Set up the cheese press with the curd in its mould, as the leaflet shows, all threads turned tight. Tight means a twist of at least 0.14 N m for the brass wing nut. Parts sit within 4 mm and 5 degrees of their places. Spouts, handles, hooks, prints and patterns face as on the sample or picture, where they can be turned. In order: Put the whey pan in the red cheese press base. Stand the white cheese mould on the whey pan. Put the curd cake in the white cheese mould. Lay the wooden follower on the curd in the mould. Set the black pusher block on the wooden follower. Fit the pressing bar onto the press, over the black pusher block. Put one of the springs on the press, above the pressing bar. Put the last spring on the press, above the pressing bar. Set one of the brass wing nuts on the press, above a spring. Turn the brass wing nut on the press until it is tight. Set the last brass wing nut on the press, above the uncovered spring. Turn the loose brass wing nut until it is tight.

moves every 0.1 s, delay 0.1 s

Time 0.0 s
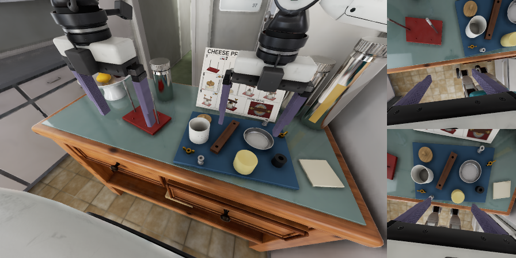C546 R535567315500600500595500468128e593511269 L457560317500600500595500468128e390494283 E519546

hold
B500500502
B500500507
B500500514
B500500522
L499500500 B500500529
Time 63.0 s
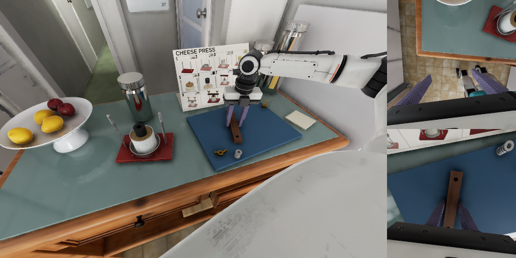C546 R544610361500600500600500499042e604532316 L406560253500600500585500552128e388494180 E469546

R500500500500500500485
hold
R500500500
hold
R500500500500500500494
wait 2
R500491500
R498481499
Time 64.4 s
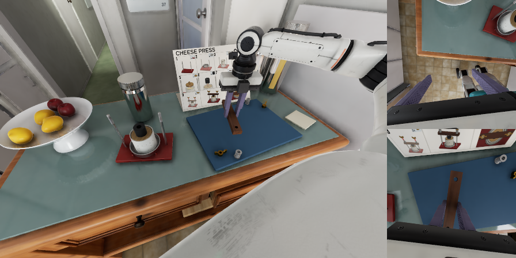C546 R536593359499600501600501510033e601529318 L406560253500600500585500552128e388494180 E469546

R473475492500483500500
R473478491500483500500
R473480491500483500500
R472479492500483501500
R472480491500483501500
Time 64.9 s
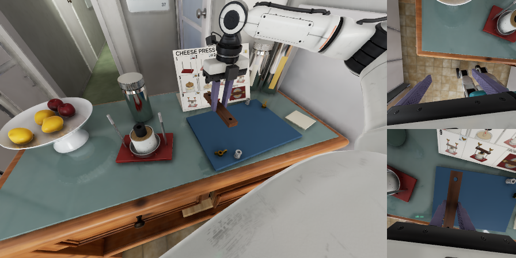C546 R522580354499600500591500541033e591522323 L406560253500600500585500552128e388494180 E469546

R471481491500483500500
R471481491500483500500
R471481491500483500500
R471482491500483500500
R471483491500483501500e475487504
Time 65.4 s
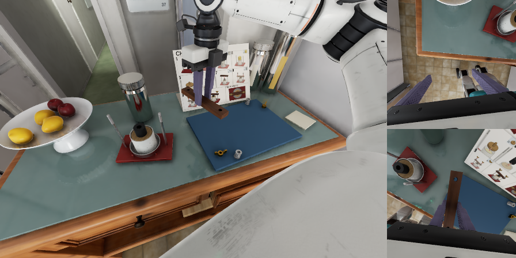C546 R506569349499600500573500568033e578516327 L406560253500600500585500552128e388494180 E469546

R470483491500483501500e475486502
R470482491500483500500
R470483490500483500500
R470485490501483501500
R469486490501483501500
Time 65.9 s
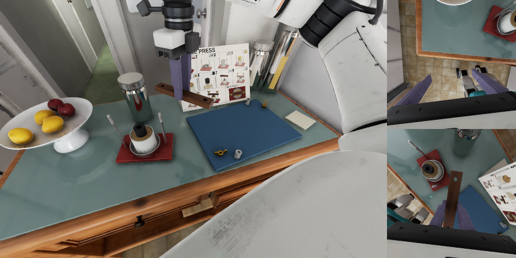C546 R489560344499600500547501588033e563510329 L406560253500600500585500552128e388494180 E469546

R468487490500483500500
R468490490500483500500
R467494490501483501500e470494496
R466497490501483501500e470494494
R464501489500483501500
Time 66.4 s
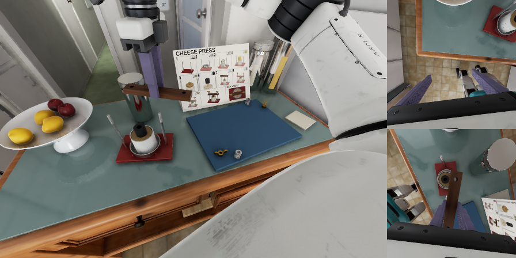C546 R471555338498600500516500599033e546507328 L406560253500600500585500552128e388494180 E469546

R463508489500484500500
R467516490501489500500
R473521491501493501500
R484519495
R493515498
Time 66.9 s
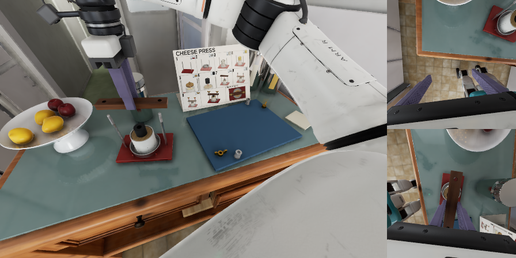C546 R454562333498600500493500600033e529509325 L406560253500600500586500552128e388494181 E469546

R498509500
hold
hold
hold
R500504500499500499500
R500510500
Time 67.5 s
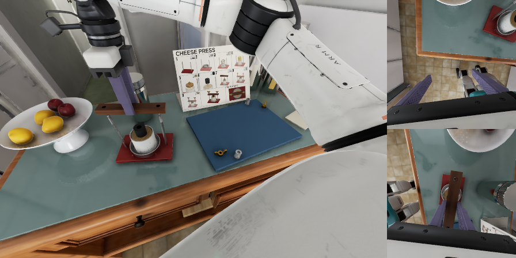C546 R453566333498600500494500600033e528512325 L406560253500600500585500552128e388494180 E469546

R500512499
R500512499
R500516500e501504502
R500520500
R500521500
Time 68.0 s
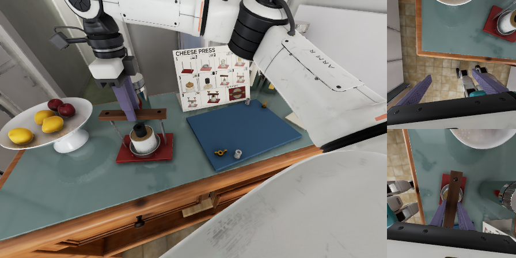C546 R453572332499600499494501600033e528515326 L406560253500600500585500552128e388494180 E469546

R500521500
R500517500
R500511500
R500505500
R500501500
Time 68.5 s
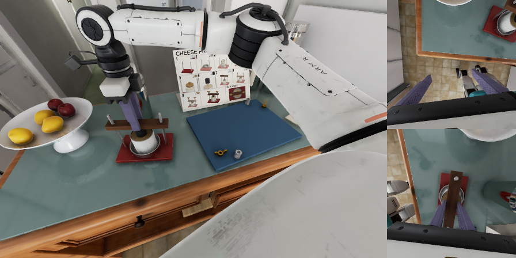C546 R453582332499600499494501600033e529519328 L406560253500600500585500552128e388494180 E469546

R500500500
hold
R500500500500500500514
hold
hold
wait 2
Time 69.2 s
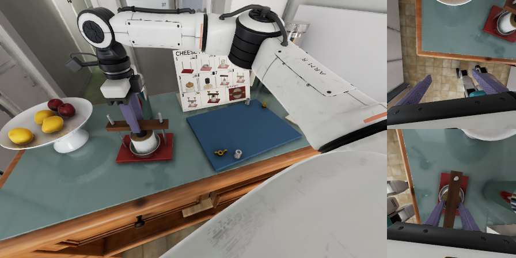C546 R453583332499600499494501600047e529519328 L406560253500600500585500552128e388494180 E469546

hold
R500491500
R501481500500500500495
R508471499e507484498
R519466498e516482500
R534468497e531485504
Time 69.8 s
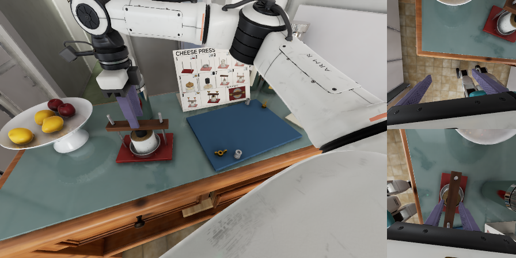C546 R454577332499600499493501600047e530516327 L406560253500600500585500552128e388494180 E469546

R546476495e543487505
R552486494500500499500e549493505
R554494493
R555501493
R555507492
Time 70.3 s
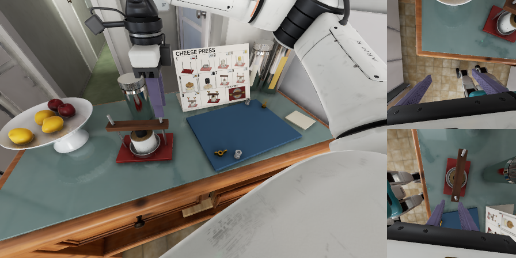C546 R479564330499600500494500600042e553511330 L406560253500600500586500552128e388494180 E469546

R554513492
R552518492
R551522491e550516488
R551524491e548518484
R550526492e547520480
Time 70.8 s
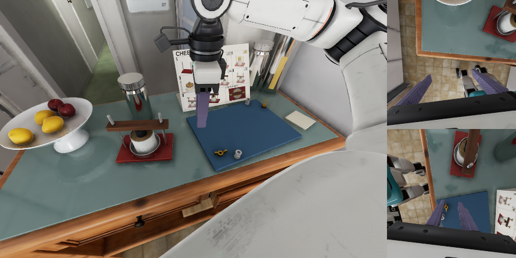C546 R508571325499600500494500600042e582518326 L406560253500600500585500552128e388494180 E469546

R548527493
R545530492500500499500
R542533493
R533534495
R523533496
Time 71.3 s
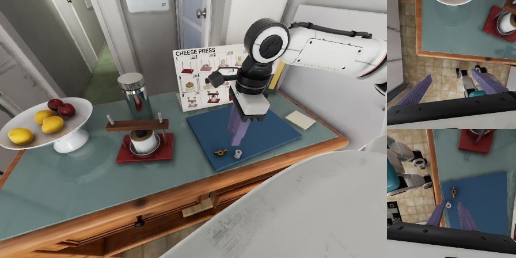C546 R531585322499600500494500600042e608531312 L406560253500600500585500552128e388494180 E469546

R513526498
R506518499500500499500
R501509500
hold
hold
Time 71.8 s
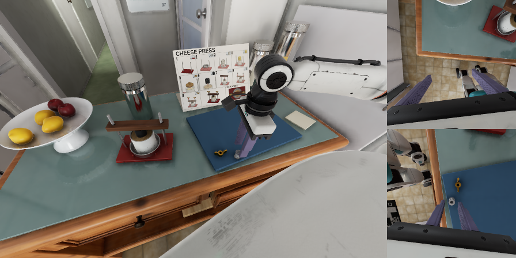C546 R540600320500600500494500600042e614535306 L406560253500600500585500552128e388494180 E469546

R500500500
R500501500
R500505501
R500510501
R500514500
R500516500500500500490
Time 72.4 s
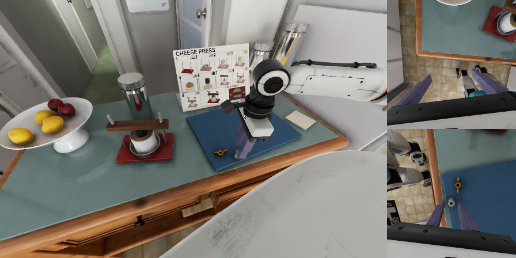C546 R540603320500600500494500600042e614535306 L406560253500600500585500552128e388494180 E469546

R500514500
R500511500
R500506500
hold
hold
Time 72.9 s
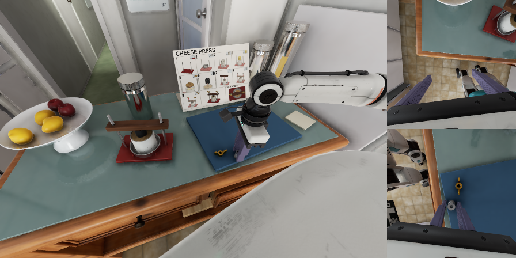C546 R540609320500600500494500600032e614536306 L406560253500600500585500552128e388494180 E469546

R500500500500500500487
hold
hold
hold
R499491500500500500496
R498481500
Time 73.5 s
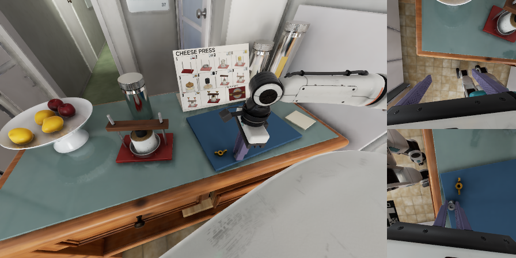C546 R540608320500600500494500600022e614536306 L406560253500600500585500552128e388494180 E469546

R491472501
R482466502500499500500
R472463503500498500500e473482525
R464463504500497500500
R459465504500497500500
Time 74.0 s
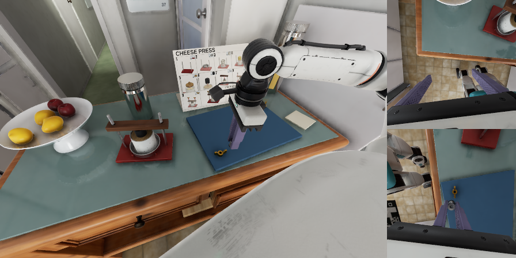C546 R530591321500600500492500600021e607532313 L406560253500600500585500552128e388494180 E469546

R456469504499497500500
R455471505500496500500
R454472505500496500500
R453473504500496501500e454478513
R453473504500496501500
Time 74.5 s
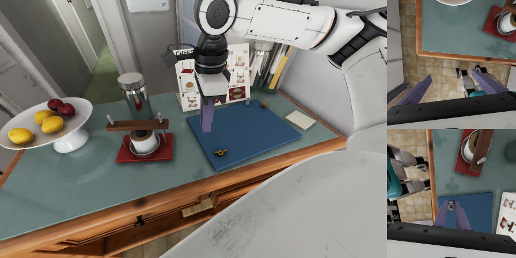C546 R506574324501600499485501599021e582520327 L406560253500600500585500552128e388494180 E469546

R453474505501496501500
R452475505501496501500
R452477505500497501500
R452478505500497501500
R450480506501496501500e450486491
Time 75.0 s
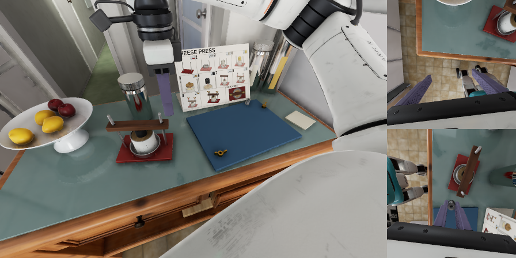C546 R480560326501600499478501598021e555510329 L406560253500600500585500552128e388494180 E469546

R449483506501496500500e448486486
R448488506501496500500
R447493506501496501500
R447502506501497501500
R449509507501497501500
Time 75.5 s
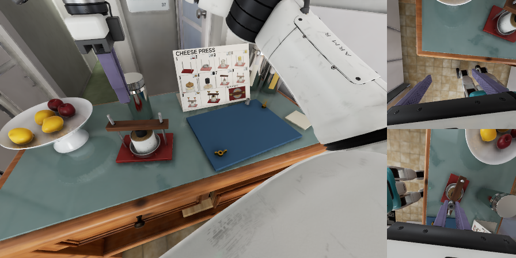C546 R451553329501600499470501596021e525505321 L406560253500600500585500552128e388494180 E469546

R458517506
R469522505
R482522505
R492517503
R498509502
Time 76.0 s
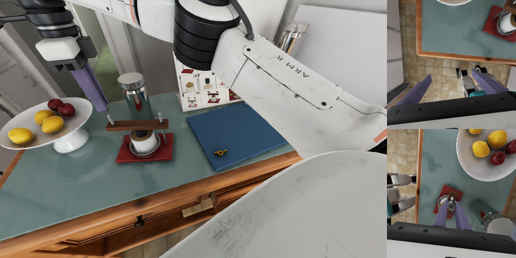C546 R434563331501600499468501595021e503512310 L406560253500600500585500552128e388494180 E469546

R500503501
hold
hold
R500506500
R500511500
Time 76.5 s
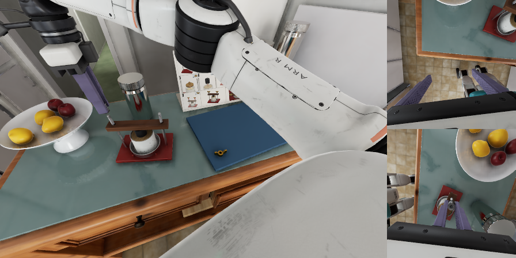C546 R433564331500600500468500595021e503513310 L406560253500600500585500552128e388494180 E469546

R500513501
R500513501500499501500e505502506
R500517500
R500519500
R500518500
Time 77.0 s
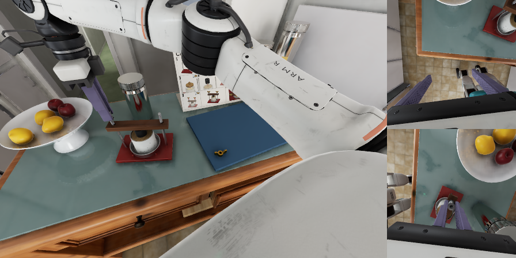C546 R433573331500600500468500595021e506516313 L406560253500600500585500552128e388494180 E469546

R500512500
R500506500
R500502500
hold
hold
R500500500500500500514
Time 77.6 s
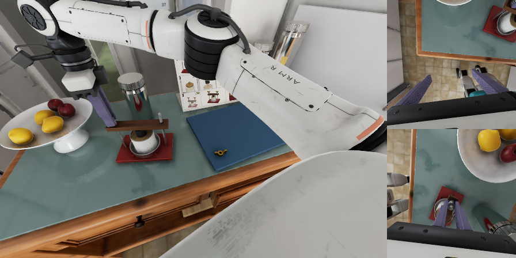C546 R433577331500600500468500595021e506519315 L406560253500600500585500552128e388494180 E469546

hold
hold
hold
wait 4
R500491500
R500480500500500500506
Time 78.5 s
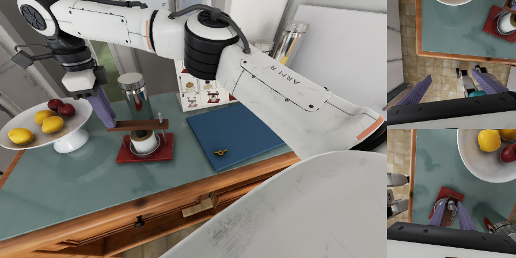C546 R433577331500600500468500595035e506519315 L406560253500600500585500552128e388494180 E469546

R503470501
R508465504
R521466510500502500500
R535471517500503500500e531482516
R544480522500506500500e541486521
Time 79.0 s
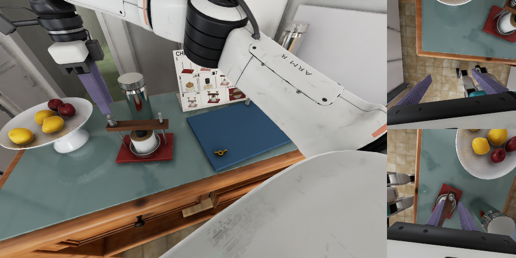C546 R438562333500600500469500595041e509512315 L406560253500600500585500552128e388494181 E469546

R548489523500508500500e545491522
R549495523499510499500
R549499523499511499500
R549502523500511499500
R550505523500512499500
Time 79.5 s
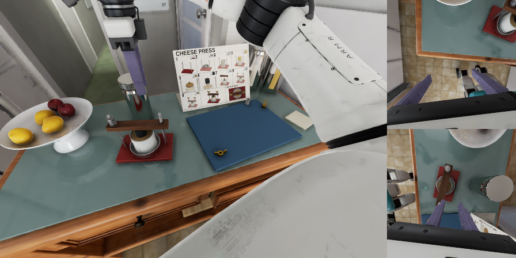C546 R463556346499600500484500599041e533508326 L406560253500600500585500552128e388494180 E469546

R550507523500512500500e544504508
R549509523500511500500e543504505
R549510523499511499500e540507502
R548512522499512499500
R548513522500512500500
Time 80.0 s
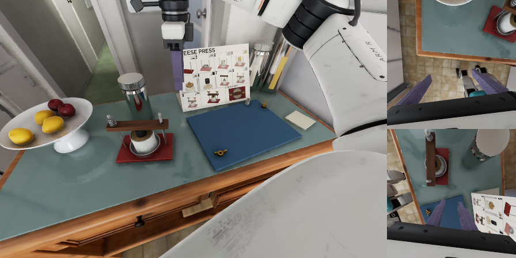C546 R491560359499600500506500600041e558511330 L406560253500600500585500552128e388494180 E469546

R548513523500511500500
R547514523500511499500
R547515524500512499500e527508495
R546515524500512499500e525507494
R546515524500511500500e523508494
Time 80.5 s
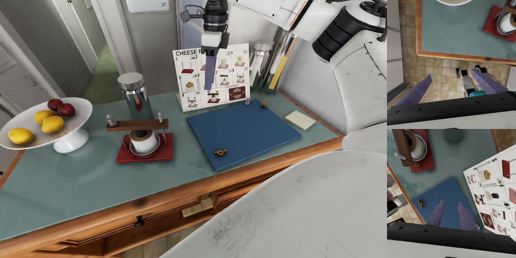C546 R517567371500600499528501596041e576517328 L406560253500600500585500552128e388494180 E469546

R546516525500511500500
R546516526501511499500
R545516526501512499500
R545516526500512500500
R544517527500511500500
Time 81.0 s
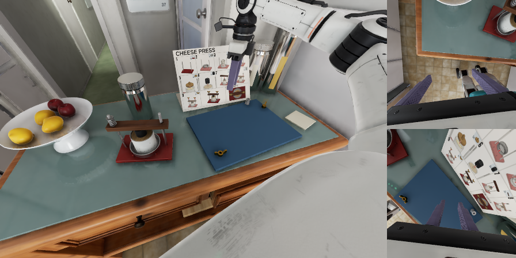C546 R542576385500600500548500588041e586523326 L406560253500600500585500552128e388494180 E469546

R544519527501511499500e500505501
R541523526501509499500e495506504
R537526525501507499500e490509506
R529530520501505499500e489510506
R520530515501503500500
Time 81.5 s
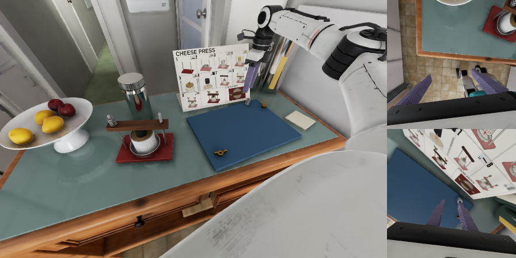C546 R566588399500600499564501577041e584527327 L406560253500600500585500552128e388494180 E469546

R511524509
R504517504
R501509501
R500503501
hold
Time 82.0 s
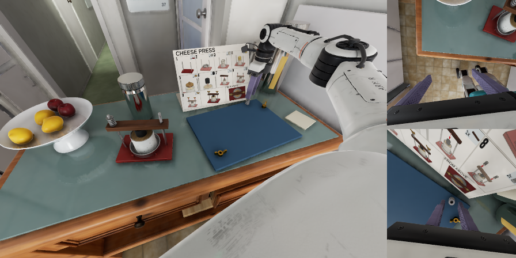C546 R572599404500600500566500575041e581532329 L406560253500600500585500552128e388494180 E469546

hold
R500505500
R500511500
R500515500
R500516500500500499490
